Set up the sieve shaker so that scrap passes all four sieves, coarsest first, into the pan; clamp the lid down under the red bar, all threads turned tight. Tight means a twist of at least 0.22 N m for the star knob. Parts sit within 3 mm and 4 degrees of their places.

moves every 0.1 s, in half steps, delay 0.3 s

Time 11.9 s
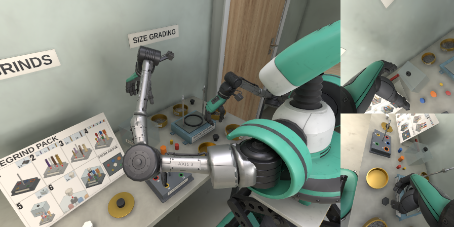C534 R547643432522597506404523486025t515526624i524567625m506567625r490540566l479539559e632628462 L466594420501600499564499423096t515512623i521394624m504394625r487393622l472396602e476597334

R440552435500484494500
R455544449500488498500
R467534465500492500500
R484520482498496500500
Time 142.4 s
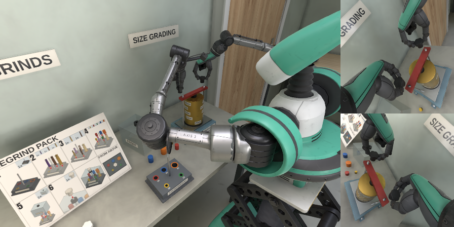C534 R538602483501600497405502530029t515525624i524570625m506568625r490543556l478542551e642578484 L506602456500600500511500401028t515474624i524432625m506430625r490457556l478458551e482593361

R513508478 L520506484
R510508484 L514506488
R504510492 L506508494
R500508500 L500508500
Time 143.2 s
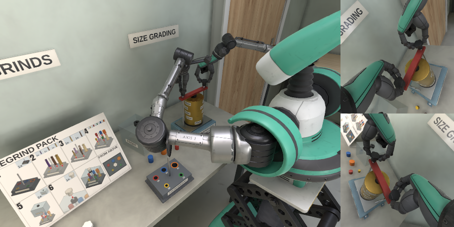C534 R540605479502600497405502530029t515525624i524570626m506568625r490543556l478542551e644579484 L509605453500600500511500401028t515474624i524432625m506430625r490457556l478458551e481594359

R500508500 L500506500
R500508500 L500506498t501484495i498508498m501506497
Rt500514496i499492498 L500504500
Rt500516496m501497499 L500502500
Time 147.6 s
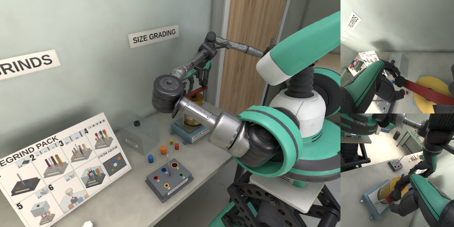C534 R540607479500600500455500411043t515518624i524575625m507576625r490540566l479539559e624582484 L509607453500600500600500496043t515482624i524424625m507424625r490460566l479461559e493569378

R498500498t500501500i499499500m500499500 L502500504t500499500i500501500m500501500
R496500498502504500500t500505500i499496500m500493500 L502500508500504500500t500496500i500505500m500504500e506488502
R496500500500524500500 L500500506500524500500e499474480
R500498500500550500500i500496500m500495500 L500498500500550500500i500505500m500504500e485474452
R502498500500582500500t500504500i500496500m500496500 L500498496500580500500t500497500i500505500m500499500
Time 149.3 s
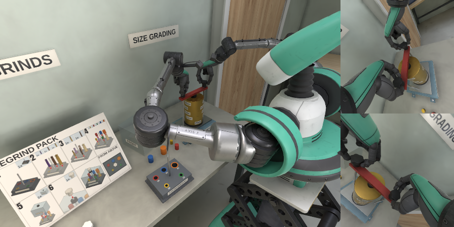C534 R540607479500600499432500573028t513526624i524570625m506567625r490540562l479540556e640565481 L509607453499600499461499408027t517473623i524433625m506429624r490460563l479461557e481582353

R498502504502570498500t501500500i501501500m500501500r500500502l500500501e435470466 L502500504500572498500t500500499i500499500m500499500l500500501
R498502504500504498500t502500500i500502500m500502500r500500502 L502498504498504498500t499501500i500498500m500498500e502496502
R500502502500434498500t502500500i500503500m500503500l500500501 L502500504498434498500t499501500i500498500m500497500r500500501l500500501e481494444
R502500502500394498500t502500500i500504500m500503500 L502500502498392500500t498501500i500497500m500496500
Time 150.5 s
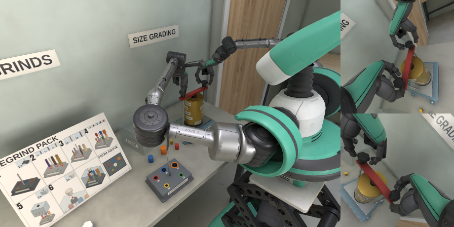C534 R540607479501600500412501547043t515517625i524576625m506576625r491540563l478540557e645568481 L509607453500600500495500400037t517479624i524427625m506426624r491460563l479460557e481578351

R496498500498384500500 L500498504500384500500i500505500l500500501
R496500498498382500500t500505500i500495500m500495500 L500500504498384500500t500495500i500507499m500505500e550456593
R496502500498384500500t500504500i500501500m500495500e400514495 L502500504498384500500t500499499i500503499m500501499e566438586
Rt500502500i500499500m500499500 L502498500498432500500t500494498i499504499m500503499r500500499
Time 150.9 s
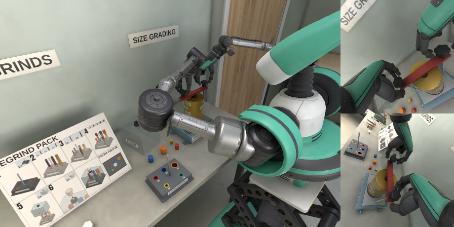C534 R540607480501600501405501469040t515520625i524575625m506574625r490540566l478539559e643576484 L509607454500600501567500426039t515480625i524427626m506426625r490460566l479461559e485570360

R502498500500504502500t501509498i500495499m500497499r500500498l501500499 L502496496498502500500t501487497i499506499m500506498r500500497l501500497
R504498496502564500500t501516495i499491498m500494497r500500497l501500497 L502498494498562500500t501481495i499509498m499510497e473506451
R504498496502598500500t502518495i499489498m500491497 L502498492498596500500t501484496i499507498m500508497r500500497
R504498498500612500500t503518495i499489498m500490497r500500497e586476498 L500498494498612502500t499483495i499508498m500509497r500500497l501500498
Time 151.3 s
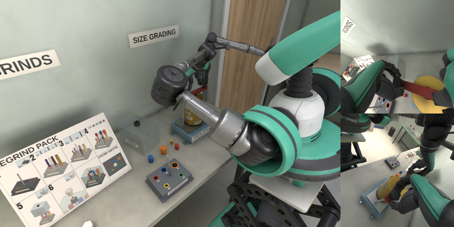C534 R539608480500600500448500414032t515524625i523573625m506569626r490540566l478539559e626580484 L509607455500600501599500487031t515476624i524432625m506428625r490460566l478461559e495560375

R502496498500616502500t505518495i499489498r500500497l501501497 L498498494500616500500l501499498
R502496498500616502500 L498498494500614500500r500500497l500500498e466544423
R502498498502614502500r500500497 L498498494500612500500t498484495r500500497l500500498
R500498498502612502500r500501497l500500498e502448484 L496498496500612500500
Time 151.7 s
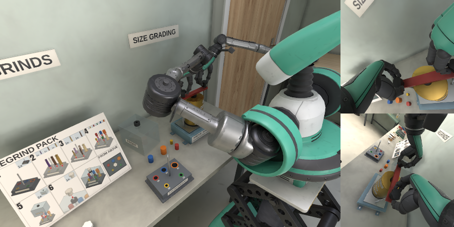C534 R540608480501600500410501457028t513527624i524571625m506569625r490540563l479539557e640578484 L510607454500600499576500435027t518473624i524433625m506430625r490460563l479461556e488564362

R498498498502614502500 L496498498500614498500t497484496r500499497l500499498
R498498498502616502500m499492497r500501497l500500498e449440479 L496498498502616498500
R496498500502618502500 L496498500502616498500
R496498500502616502500 L496498502500618498500r500499498l500499498
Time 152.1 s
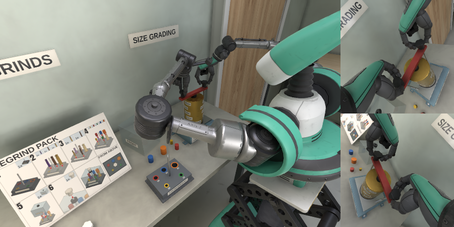C534 R540608480501600500406501534027t515526624i524570625m507568625r490540560l479540554e646569482 L510607453499600499507499400027t517473624i524433625m506429625r490460560l479460554e483573350

R496498502502616502500i498491498r500501499l500501499e403458466 L498498504500618498500t498484495r500499499l500499499e518518586
R496498504502604500500t503509498i499496499m500497499 L500498506500604498500t499492498i499503499m500504499
R496498504502584500500t501500500i500501500m500501500r500500501l500500501 L500498506502584498500t500499500i500499500m500499500r500501501l500501501
R498498504502554500500t501500500i501502500r500499501l500499501 L502498506500556498500t499500500m500498500r500501501l500501501
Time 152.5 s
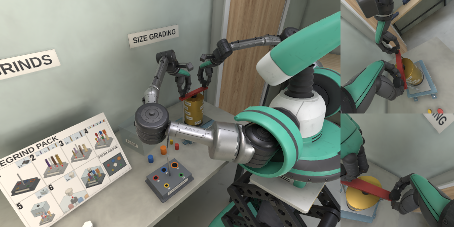C534 R540608479501600499461501592028t513525624i524569625m506567625r490541557l479540552e633559477 L509607452499600499433499426027t517473624i524434625m506429625r490459557l478459552e482581358

R498498504502526502500t502500500i501503500m500502500 Lt498501500i500498500m500497500
Rt502500500i500503500m500503500 L502498504500508500500t498501500i500498500m500497500
Rt503499500i500504500m500504500 Lt498502499i500496500m500496500
R500500502502500500500t504496500i500504500m500506500r500500502l500500502 Lt497505499i500493500m500496500r500500503l500500502
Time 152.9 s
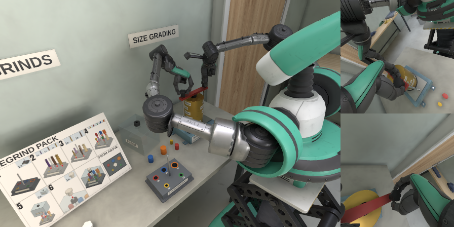C534 R540608479501600499518501598031t512523624i524570625m506568625r491541557l478540552e618555472 L509607453500600500403500477030t519476625i524433625m506429625r490459557l478459552e486583372

Rt504496500i500503500m500505500r499501504 Lt496506499m500498500r500500504l501500503
Rt503497500r499500505l501499505 Ll501501503
R500498500500472500500t501499500r500500503l501500503 L500500500500472500500t499501500r500500502l501502503
R502498500500426500500r500500502l500500503e565504520 L500500500500426500500r500500502l501502503e476494435
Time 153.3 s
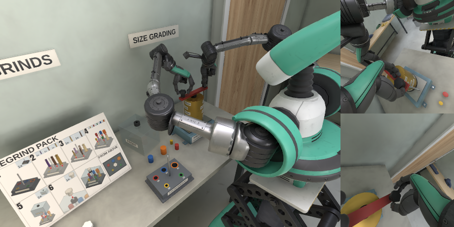C534 R540608479500600500522500598040t514519624i524575625m506573625r491540559l478540553e617555472 L509607453500600500402500480040t517480624i524427625m506424625r490460559l478460553e487583373

R504498498500394500500t499501500r500500502l500500502 L500500498500394500500r500500502
R504498496500384500500 L502498498502384500500r500500502l500500502e478480405
R502500498498384500500r500500502l500500502e593546530 L504498498502384498500r500500502
R500500502498386500500r500500502l501500501 L502500500502386498500r500500502
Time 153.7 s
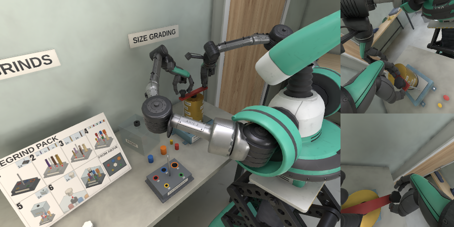C534 R540608480501600500499500600044t516517624i524576625m506575625r490541563l479539557e623556474 L509608454499600500409499458044t515483624i524425625m506424625r490460562l479461557e484582367

R498496502500388502500e566548518 L502496500502388500500r500500502l500499501
R500502500500388502500 L502502498500390500500
R498498500498388502500 L502498500502390500500
R498498502498390502500e494540512 L500500504502388500500
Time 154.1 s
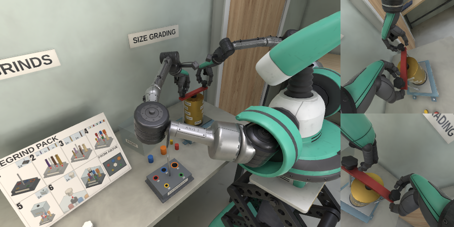C534 R540607479501600500427501568043t515518624i524576625m506575625r490541565l478539559e641564480 L509607453500600500468499405043t515482624i524425625m506424625r490460565l479461558e482576351

R496500502498388502500t500505500i500496500m500496500 L500500504500386500500t500496500i500504500m500504500
R496500502498386500500i500495500 L500500504500384500500t500490500m500505500e540450581
R498498500498384500500t500505500m500496500 L500498504500384500500t500496500i500504500
R498498500498382500500t500504500i500495500m500496500 L500498502498382500500t500497500i500504500m500505500e558458595
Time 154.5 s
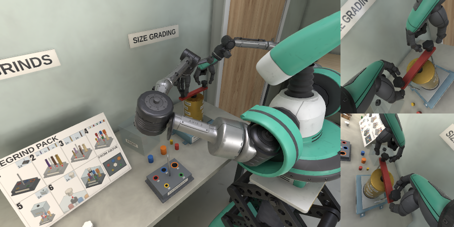C534 R540607479501600501400501496043t515518624i524576625m506575625r490541566l479539559e646573483 L509607453500600500544500410043t515482624i524425625m506424625r490460566l478461559e485568353

R498502498500408500500t500504500i499500500m500496500 L502502500498408500500t500502500i500504500m500505500e556460573
R498500500500474502500t500504500m500496500 L502498500498474502500i500504500m499500500
R502500500500542500500t500505499i499497500m500499500 L504498496498540500500t500499500i499500500m500502499
R506500498502588500500t501512497i499491498m500496498r500500497l500500498 L504500494498586500500t501490498i499502499m500505498r500500498l500500499
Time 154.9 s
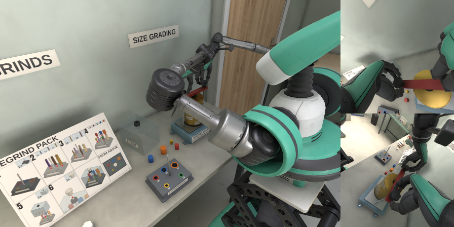C534 R539607479500600500434500425033t515523624i524572625m506571625r490541566l479539559e631579484 L509607454501600501596500471033t515477624i524429625m506428625r490460566l478461559e493559370

R504498498502608500500t502517495i499488497m500493497e590476500 L502500494500606500500t502482496i499506498m500509497r500500497l501500497
R502498498500614502500t503517495m500492497r500500497l501500497 L502500496500614500500t502482496i499509498m500510497
R502498498500614502500t504518495i499488497m500491497r500500497 L500498496500614500500t501483496i499509498m500510497r500500497
R502498498500614502500l501501498e538452483 L500498496500614500500t500483496r500500497l501500498
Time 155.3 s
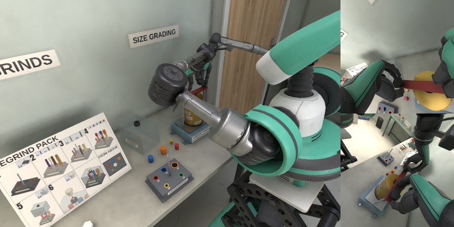C534 R539608480501600500425501434029t514526624i523571626m506569625r490541565l479539559e634579485 L509607454500600500591500459031t515476624i523431625m506429625r490460566l478461559e493558367

R502498498500612502500i499489498r500500497l500500498 L500500498500612500500m500511497l500500498e477550457
R502498498502612502500t505519495r500500497l500500498 L500500498500610500500r500500497l500500498
R500498498502612502500 L498498500500610500500t500483495m500510497l500500498
R500500500502614502500r500501497l500501498 L498500502500612498500r500500497l500499498
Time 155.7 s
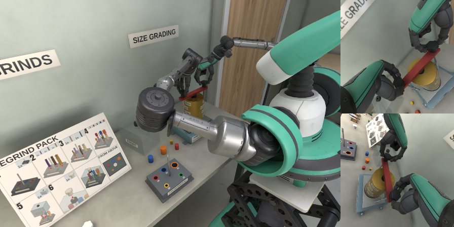C534 R540608480501600500400501508027t513526624i524570625m506567624r490540562l479539556e647572482 L509607453500600499533500406028t516474624i523432625m506430625r490460562l479461556e484569352

R498498500502614502500 L498500502500614498500e501532554
R498498502502616500500e405454468 L498498504500616500500
R498500502502612500500t504514497i499493499m500495499l500500499 L498498504500612500500t500487497i500505499m500506498r500499499l500500499
R498498504502594500500t501504500i500498500m500499500r500500501l500499500 L500498504500594500500t499496500i500502500m500502500r500500501l500501500
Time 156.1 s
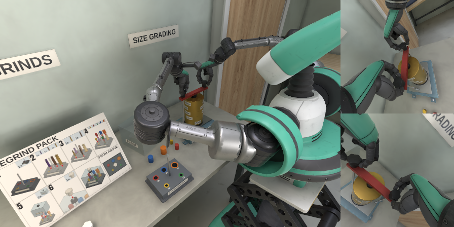C534 R540608479501600499435501576027t514526624i524570625m506567624r490540559l479540554e640561479 L509607453500600499457499410028t516475624i523432625m506431625r491460559l479460553e482578353

R498500504502560500500t501500500i500501500m500501500l500500501 L500500504500560500500t499501500i500499500m500499500r500500501l500500501
R498500504502490500500t501500500i500503500m500502500e508496500 L502500504500488502500t498501500i499499500m500498500l500500501e498494490
R500500504502424500500t502500500i500504500m500503500 L502500502498422502500t498501500i499498500m500497500
R500498502502390502500t502500500i500504500m500503500 L502498496498390502500t499501500i500498500m500497500
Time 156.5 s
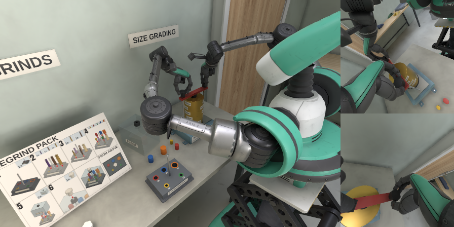C534 R540608479500600499504501600028t513524625i524569626m506567625r490541557l478540552e622555473 L509607453501600500407501463029t517475624i524432625m506431625r491459558l479460552e485581368

R502500500500384502500t501497499i500505500m500506500r500499501l500500501e601538531 L504500496500384500500t500504500i500495500m500495500r500500501l500500501e486476412
R500500502500384500500t501496499r500500502l500500502 L504500500502386500500t500504500i500494500r500500503l501501502
R500498502500386500500i499502500m500505501r500500502 L502500500502388500500i500496500r500500504l501502503
R498498500500386502500t501499500r500500502 L500498500502388500500r499500504l501502503
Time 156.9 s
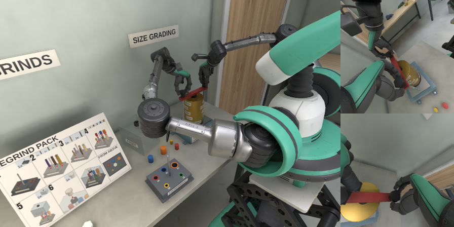C534 R540608479501600500470501595035t514521625i525573626m506569625r490541559l478540553e631557476 L509608453500600499426499433034t515478625i523430625m506428625r491460559l478460553e483580360

R498498500500388502500r500500502l500500502e534550515 L502498500500388500500r499500504l500500502e516448506
R498498500500388504500r500500502 L502500500500388500500r500500502l500500502
R498496502498388502500t500502500i500498500m500498500r500499505l501499504e481560520 L500500502500388500500t500497500i500501500m500502500r500500503l500499503
R498498502498386502500t500505500i500494500m500495500 L500500504500386500500t500494500i500504500m500505500e538446571
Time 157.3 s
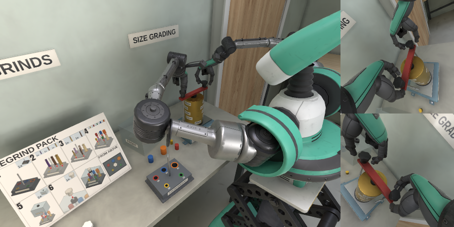C534 R540608479502600500410502544043t515517624i524576626m506575625r490541561l478540555e645567481 L509608453500600500497500400042t515482625i523425625m506424625r491460562l479462556e482573349

R498502502498384500500m500495500r500500503 L498498506500384500500m500505500r500500501
R496498500500384502500t500504500i500494500m500495500 L500496504498382502500t499495500i500504500m500505500e556454595
R498502498500388502500t500504500i500499500m500495500 L502500500498386502500t499495500i500504500m500505500e562462592
R500498500500440502500 L502498500498440502500i500504500m500501500e543466547
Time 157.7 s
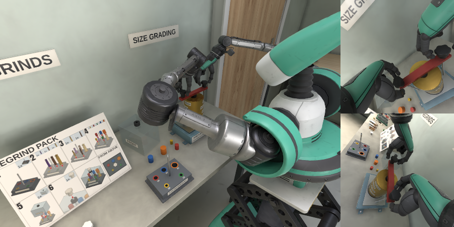C534 R540608479501600500406501467039t515519624i524574626m506574625r490540565l479539559e642578484 L510608453501600500569499427038t516480625i523426625m506426625r490460566l479461559e488563358

R502498500500508500500t500504500m500499499 L502498498498510502500t501499499i500501500m500502499
R504498498502568498500t500504499i500494499m500497499 L504498494498566500500t502493498i500501499m500505498r500500499l500500499
R504500498502600500500t501511497i499490498m500493497r500500497l500500498 L502500494498598500500t502485496i499505499m500508497r500500497l500500497
R502500500500614502500t503518495i499488497m500489496e590474498 L500500496498612500500t500480494i499509498m500512496l501500497
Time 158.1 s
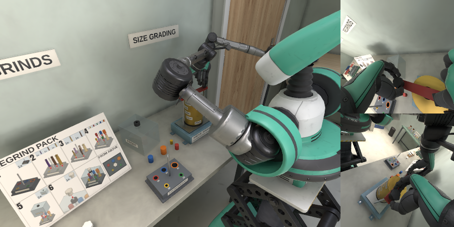C534 R539608479499600500448499414031t515524624i524572626m506568626r490540566l479539559e626581484 L509608454500600501599500487031t514476625i523431625m506429626r490460566l479461560e498554373

R504498500500616502500t503519495l501500497 L500498496500614500500r500500497
R504498500500614502500i498489498m500490497r500500497 L500498496500614500500r500500497l501499497
R502498500500612502500t504518495l501501498 L500498496500612500500e471554447
R502498500500612502500r500500497l500500498 L498498498500610500500t499482495r500500497
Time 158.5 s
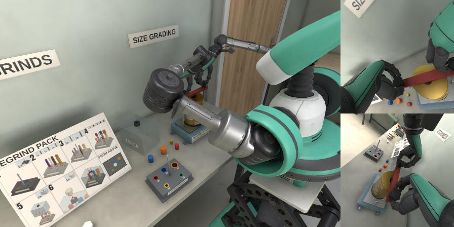C534 R539608479501600501409501459028t514525624i524570626m506568625r490540564l479539558e640578484 L509608454500600499575500433028t517474624i523431625m506429625r490460564l479461557e490559360

R502500500502610502500r500500497l500500498e474448485 L498498500500610498500r500500497l500500498
R500500500502612502500 L498498502500612498500
R500500500502614500500t502519495i499489497r499500497l500501498 L498498502500614498500e497534546
R500500502500616500500 L498498504500616498500t498481495r500499498l500499498
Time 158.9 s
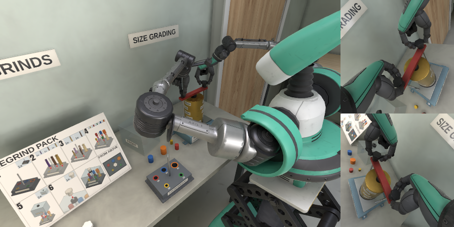C534 R540608479501600499407501536028t515525624i524570626m506567625r491540561l479540555e646570482 L509608453499600499505499400028t516473624i524432625m507429625r490460561l479460555e483570349

R498500502500616500500t502518495i499491497m499492497e401460468 L498498506500616498500t498482495m499510497
R498500502502602500500t502509498i499496499m500496499 L500498506500604498500t499491498i500503499m500505499r500500499l500500499
R500500502502582500500t501501500i500501500m500501500r501500501l500499501e427478470 L500498506500584498500t500500499i500499500m500499500r500501501l500501501e524504577
R500500504500554500500t502500500i500502501 L502498506498554498500t499501500
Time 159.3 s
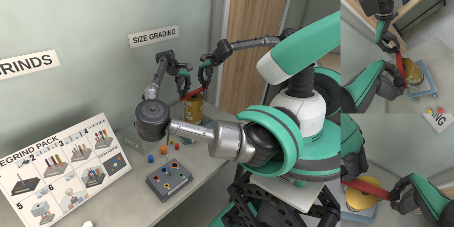C534 R540608479500600499461501592028t515524624i524568626m506566625r490540558l479540553e633560478 L509608453499600500432499426028t517474624i524432625m507430625r491460558l479460553e482578357

Rt502500500i500503501m500502500e480488487 L502498504498526500500t498501500i500498500m500498500
Rt502500500i500504500m500503500 Lt499501500i500498500m500497500
Rt503499500i500504500m500504500 Lt499502500i500497500m500496500
Rt503497500i500506499m500508500r500500502l501500502 Lt498506500i500495500m500496500r500500502l500500503
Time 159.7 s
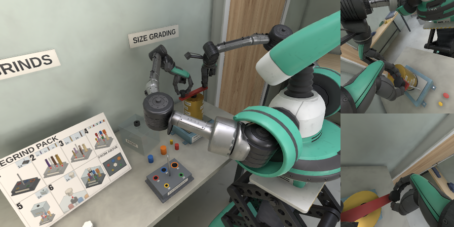C534 R540608479500600500519500598032t513521624i524569626m506567625r491540558l478540553e619556473 L509608453500600501403500477031t518476624i524430625m506429626r491460558l478460552e486580371

Rt503496500i500504500l501499503 Lt498506500r499499505
Rr499501504 Lt498504500
Rr499500504l500499502 Lt499501500r500500503l500500502
R500498498500472500500t499501500r499500504l500500502 L500498498500470500500r500500502
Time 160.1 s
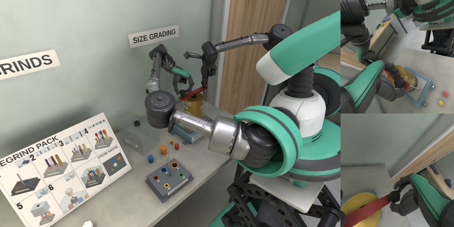C534 R540608479500600500521500598039t514518624i524574626m506571625r491540559l478540554e618555472 L509608453500600500402500480038t517479624i524427625m507425625r491460559l478460553e487580372

R498500496500428500500t499502500r500500502 L500500498500426500500t500499500r500500502l500500502
R500498496500396500500r500500502l500500502e587520530 L500500496500394500500r500500502e474488405
R502498498500384500500 L504498496502384500500r500500502l501500502
R502496500500384500500l500500501e595540528 L504496498502384500500
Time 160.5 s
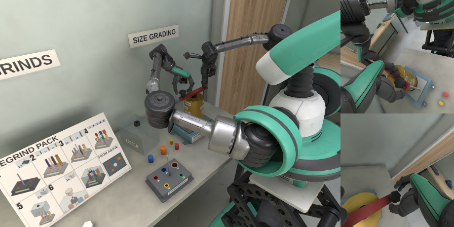C534 R540608480500600500515500599045t516516624i524576626m506576625r490540564l479538557e620555473 L509608454500600500404500473043t515483624i524425625m507424626r490460563l478460557e486580371

R502498502500386500500 L504498500502386500500
R500500502500388500500 L502500500502388498500l500501501
R500500502498388502500 L502500500502390498500e514452488
R498500500498388502500 L502500500502388500500
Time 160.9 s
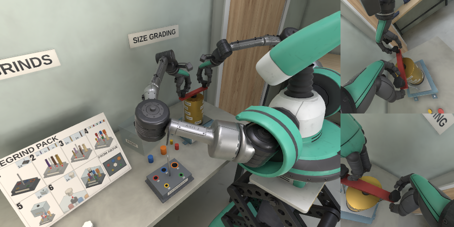C534 R540608479501600500442501581043t515518624i524576626m506576625r490540566l478538559e637561479 L509608453499600499450499413043t515482624i524425625m506424626r490460566l479460559e482576353

R498498502498388502500 L502498502500388500500
R498500502498388500500t500505500i500494499m500496500e468538513 L502498504500388500500t500495500i500504500m500505500e536444563
R498500502498386500500m500495500 L500498504500386500500
R496500500498384502500t500505500i500494500 L500500504500382502500t500495500i500504500m500506500e554450591
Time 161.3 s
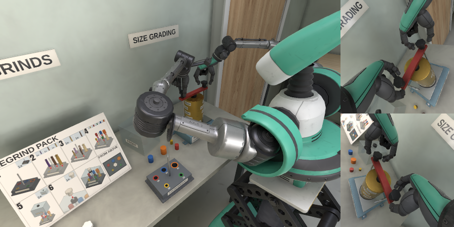C534 R540608479501600500401501516043t515518624i524576626m506576625r490540566l478538559e647572482 L509608453500600500526500403043t515482624i524425625m506424626r490460566l478461560e485567350

R496500500500382502500t500504500i499500500m500495500 L500500504498382500500t500495500i500504501m500503500
R498498498500408502500t500504500m500495500 L502498502498408500500t500496500i500504501m500500499
R500500498500474500500t500504500e476498497 L504500498498474500500t500496500i500505500e517492522
R502498498500542498500t500503499i500496499m500499499 L502500496498540500500t500495499i499502499m500506499r500500499
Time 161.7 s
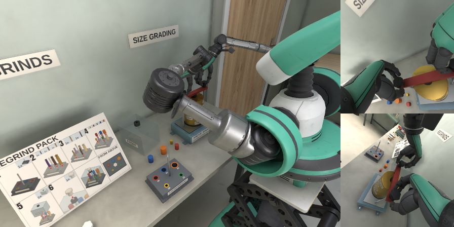C534 R539608480501600500420500440035t515522624i524572625m506572625r490540566l478538559e636579485 L509608454501600501588500452035t515478625i524428625m507428626r490460566l478461560e493557364

R506498498502586498500t501508498i500493499m500498499r500500498l501501498 L502498494498586500500t501488497i499504498m499510498r500500497l501499498
R504498498502608500500t502514496i499490498m500494497r500500497e590478500 L502498494498606500500t500481494i499507497m499513496e450530415
R502498500500616502500t503517495i499490498m500491497l501501497 L500500494500614500500r500500497l501499497
R502498498500616504500t503517495i499490498r500500497 L500500494500616500500t498482494i499509498m500513496r500500497
